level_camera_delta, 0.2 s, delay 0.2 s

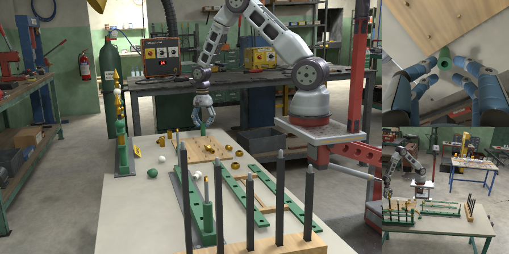R 42 439 1662, 0 100 0, -94 0 33, 26, tips 18 -21 147, 18 22 147, -18 20 147, -18 -22 147. Base. Camera 505, -1 26 96, 100 5 0

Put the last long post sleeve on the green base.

R500500500500500500493t500501500i500497500m500490500r500508500 B500500500
